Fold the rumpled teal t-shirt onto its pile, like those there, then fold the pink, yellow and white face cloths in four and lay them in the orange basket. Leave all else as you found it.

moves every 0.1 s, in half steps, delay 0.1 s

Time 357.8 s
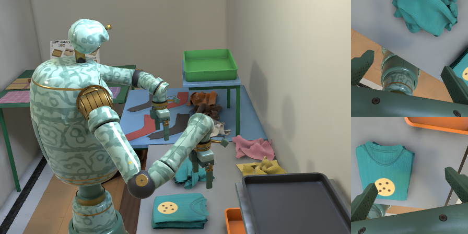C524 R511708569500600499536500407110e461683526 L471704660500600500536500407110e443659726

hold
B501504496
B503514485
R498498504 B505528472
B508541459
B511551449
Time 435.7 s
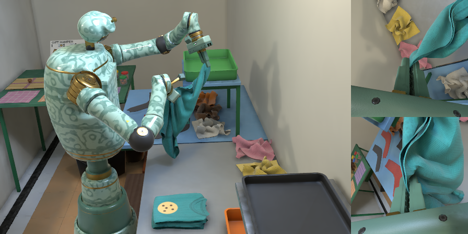C524 R483669684515556581570552451003e458666574 L526640698533591474431542559003e475628763

R500500500500500500500
hold
hold
R498498499
hold
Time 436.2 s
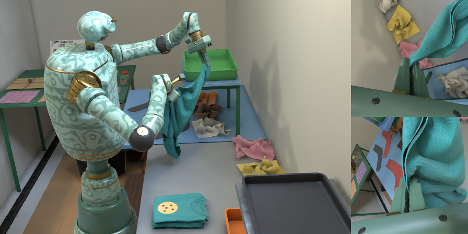C524 R483669684515556581569553451003e458666574 L526640698534591475431542559003e475628763

hold
hold
hold
hold
hold
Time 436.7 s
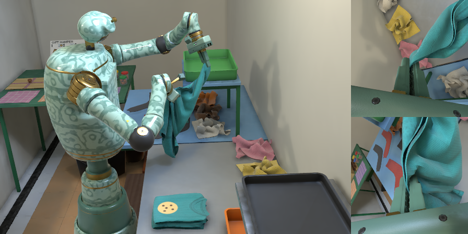C524 R483669684515556581569553451003e458666574 L526640698534591475431542559003e475628763

hold
hold
hold
hold
hold
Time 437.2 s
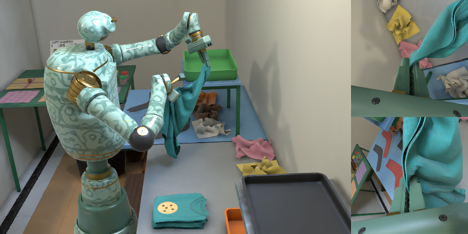C524 R483669684515556581569553451003e458666574 L526640698534591475431542559003e475628763

hold
hold
hold
hold
hold
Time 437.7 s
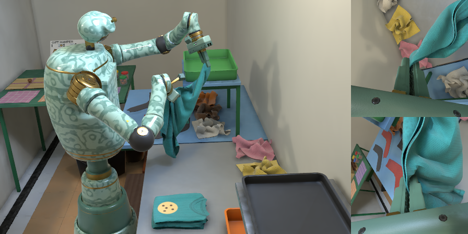C524 R483669684515556581569553451003e458666574 L526640698534591475431542559003e475628763

hold
hold
hold
hold
hold
hold
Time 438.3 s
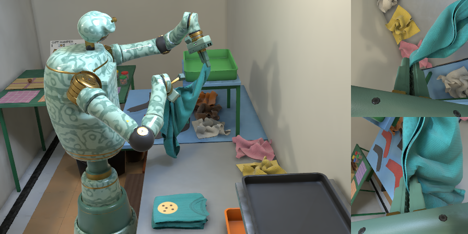C524 R483669684515556581569553451003e458666574 L526640698534591475431542559003e475628763

hold
hold
hold
hold
hold
hold
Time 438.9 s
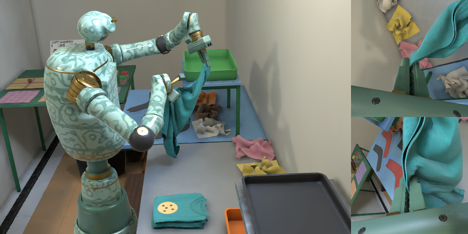C524 R483669684515556581569553451003e458666574 L526640698534591475431542559003e475628763

hold
hold
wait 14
R502502501499502497500 L498498499
R525524500495506488500 L493496496499500502500
R551548498492512477500 L487494491498498504500
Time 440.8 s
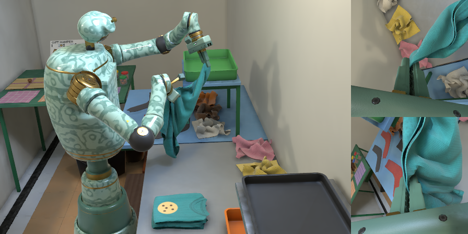C524 R484670684517556581570551450003e458666574 L526640698533591474431542559003e475628763

R561556497489516469500 L485494490498498504500
R558554493489518466500 L485494490498498504500
R552548492488518468500e480546516 L487494491495498504500
R547544494488516468500 L487494491495498504500
R544540494489516466500 L489494492497498505500
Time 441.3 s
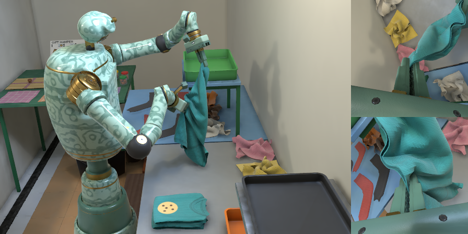C524 R499684683542556572573526437003e455675578 L523639695531591473428541556003e475626763

R540534494489516466500 L490494492497498505500
R534530491488518468500 L492496493498498504500
R527524492488518468500 L491496495498498504500
R523518492489516466500 L491496495495498504500
R518514492489516466500 L493498496495498504500
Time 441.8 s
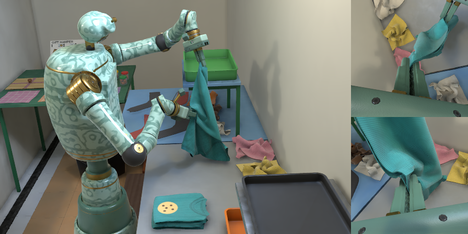C524 R508692681566547558567498426003e449686583 L520638693528592471425539554003e475624762

R514508492488516468500 L496498498497498505500
R509502491489516469516 L496498498498498504500
R503498495494510481500 L498498499499498502500
R496498495498504492519 L497500501
R489496494
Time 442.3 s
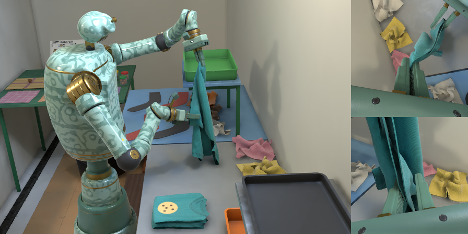C524 R511693680582533547555478420034e442693588 L520638693525592469423538551003e475624762

R484494491
R475490479
R463484464
R447478443e467484439
R439476432
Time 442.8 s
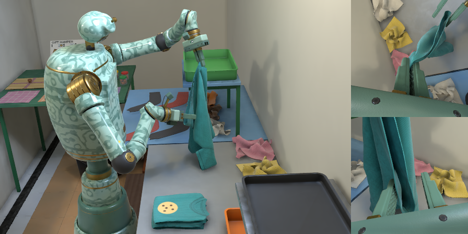C524 R504691673582533547555477420038e438693583 L520638693525592469423538551003e475624763

R459484455
R484494484
hold
hold
hold
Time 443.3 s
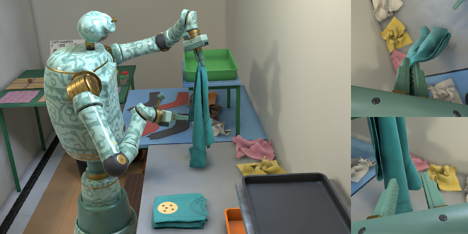C524 R497688666582533547555477420038e433690573 L520638693525592469423538551003e475624763

hold
hold
hold
hold
hold
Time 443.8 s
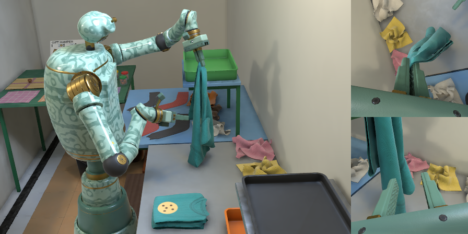C524 R497688666582533547555477420038e433690573 L520638693525592470423538551003e475624763

hold
hold
hold
hold
hold
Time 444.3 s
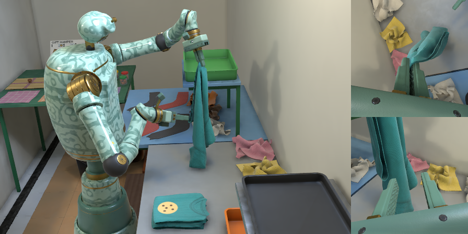C524 R497688666582533547555477420038e433690573 L520638693525592470423538551003e475624763

hold
hold
hold
hold
hold
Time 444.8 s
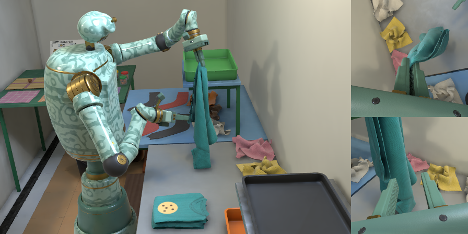C524 R497688666582533547555477420038e433690573 L520638693525592470423538551003e475624763

hold
hold
hold
hold
hold
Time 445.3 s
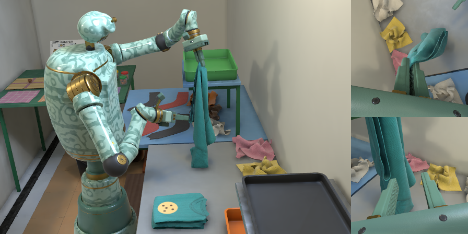C524 R497688666582533547555477420038e433690573 L520638693525592470423538551003e475624763

hold
hold
hold
hold
hold
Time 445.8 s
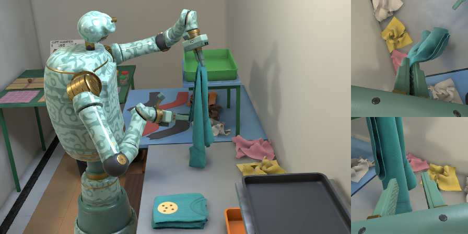C524 R497688666582533547555477420038e433690573 L520638693525592470423538551003e475624763

hold
hold
hold
hold
hold
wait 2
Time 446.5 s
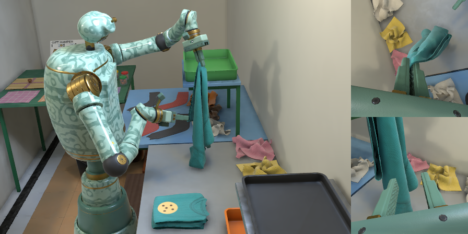C524 R497688666582533547555477420038e433690573 L520638693525592470423538551003e475624763

hold
hold
hold
hold
hold
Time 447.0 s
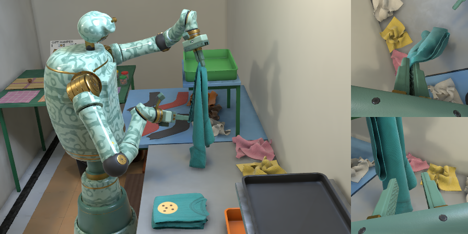C524 R497688666582533547555477420038e433690573 L520638693525592470423538551003e475624763

hold
hold
hold
hold
hold
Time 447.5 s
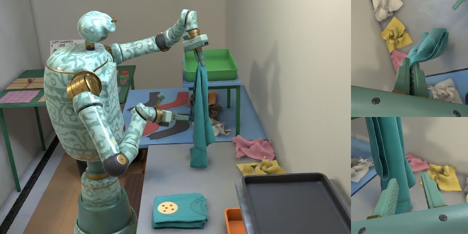C524 R497688666582533547555477420038e433690573 L520638693525592470423538551003e475624763

hold
hold
hold
hold
hold
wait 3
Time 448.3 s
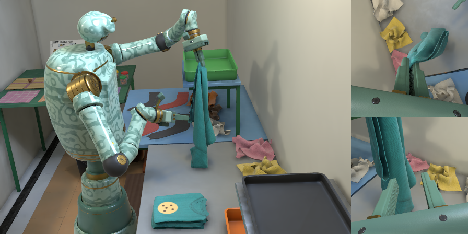C524 R497688666582533547555477420038e433690573 L520638693525592470423538551003e475624763

hold
hold
hold
hold
hold
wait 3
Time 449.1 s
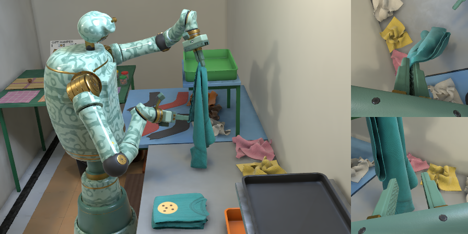C524 R497688666582533547555477420038e433690573 L520638693525592470423538551003e475624763

hold
hold
hold
hold
hold
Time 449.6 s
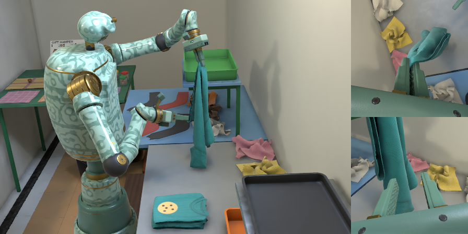C524 R497688666582533547555477420038e433690573 L520638693525592470423538551003e475624763

hold
R500512516508490502500
R500526534517482502500
R499530540521478503500 L500498500
R497528539520478504497
R499524540520478504500
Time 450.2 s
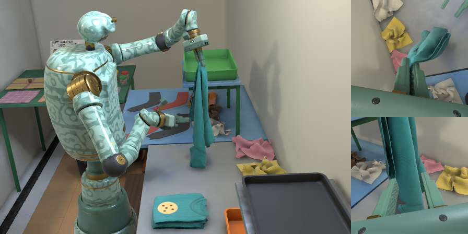C524 R497693672575528560565488425038e432690572 L520638693525592470423538551003e475624763

R500518541521476503500
R500514541523476504500
R503512540520478504500
R509512537512486502500
R517510536
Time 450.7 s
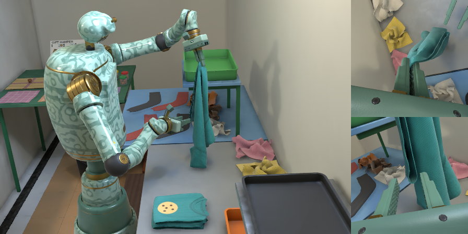C524 R498698683561518577578503438035e434691574 L520638693525592470423538551003e475624763

R526508537500500500497
R529504534500500500497
R518502521
R505500507
hold
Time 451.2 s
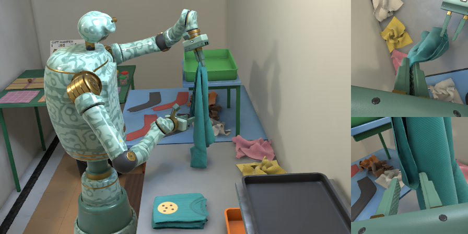C524 R504700691560517578579504439032e439693582 L520638693525592470423538551003e475624763

hold
hold
hold
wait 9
R499500502
R497500505500500500497
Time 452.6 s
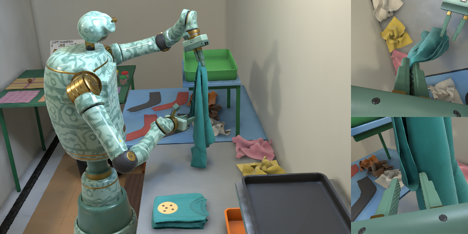C524 R504699691560517578579504439032e439692582 L520638693525592470423538551003e475624763

R494500506
R493500508500500500495
R494498511
R493500512500500500496e505502507
R491500513
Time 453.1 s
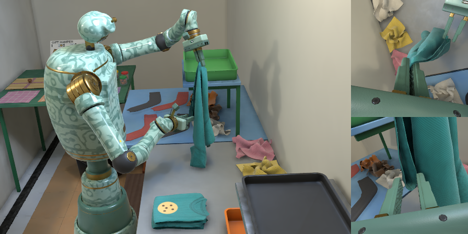C524 R503699693560517578579504439020e440694584 L520638693525592470423538551003e475624763

R491500513
hold
hold
hold
hold
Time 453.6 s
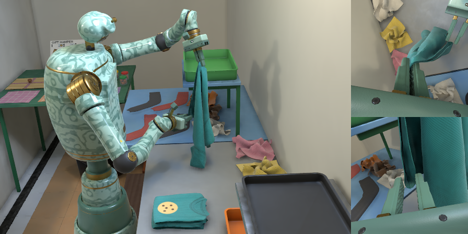C524 R501700695560517578579504439020e440694586 L520638693525592470423538551003e475624763

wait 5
R497500505500500500493
R498502508500500500490
R498504508500500500490
R497502505500500500480
R497502505
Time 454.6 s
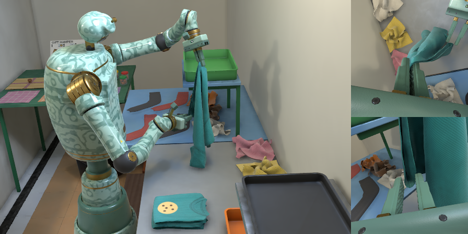C524 R501700696560517578579504439020e439695587 L520638693525592470423538551003e475624763

hold
hold
hold
hold
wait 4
R486496508500500500540
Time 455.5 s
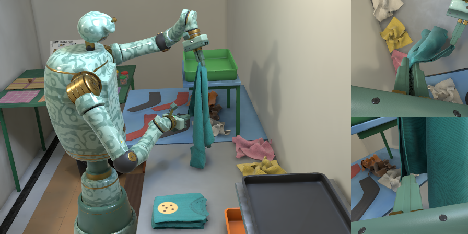C524 R501700697560517578579504439000e439695587 L520638693525592470423538551003e475624763

R477496517500500500540
R481496515500500500540
hold
hold
R500500500
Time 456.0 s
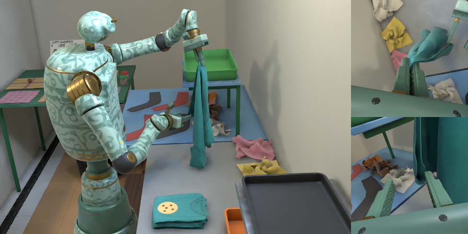C524 R498700699560517578579504439050e438697589 L520638693525592470423538551003e475624763

hold
hold
hold
hold
hold
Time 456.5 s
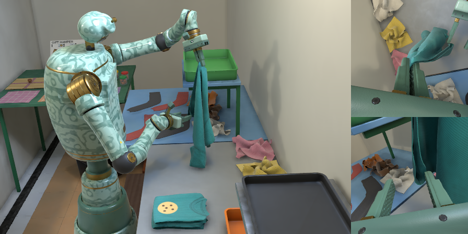C524 R498700699560517578579504439050e438697589 L520638693525592470423538551003e475624763

hold
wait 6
R508500502500510500500 L504498500
R517500502500520500497 L509500500
R519500503500524500500 L511500501
R519500503500526500500 L512498500
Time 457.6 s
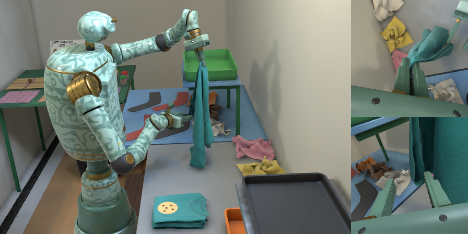C524 R500700700567517572573504432047e436700593 L521638693525592470423538552003e475624762

R520500502500526500500 L512498500
R518500501500526500500 L512498500e504508489
R518500501500526500500 L512500500
R517500502500526500497 L512500500
R517500502500526500500e477514556 L512498500
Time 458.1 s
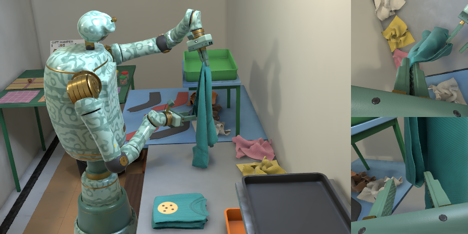C524 R506700700582517555555504417047e427706607 L525638693525592470423538551003e476625759

R517500502500524500500e480510553 L512498500
R518500501500524500500e478508556 L512498500
R518500501500526500497e479506559 L512498500
R515498501500526500500 L512498500
R515498501500522500500 L511498501
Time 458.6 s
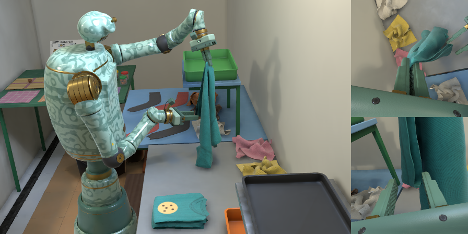C524 R511700701593517532532504405041e420709625 L528638693525592469423538552003e476625757

R509500500500514500500e504496523 L506498501
Re523494492
R503498499500504500500e527494488 L501500498
R509500500500512500500e516494513 L505500498
R511500501500518500500e508492527 L509500500
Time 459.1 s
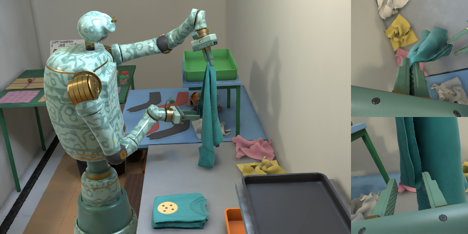C524 R513700700595517525524504403041e423708627 L530638693525592470423538551003e477625756

R506498501
hold
hold
hold
hold
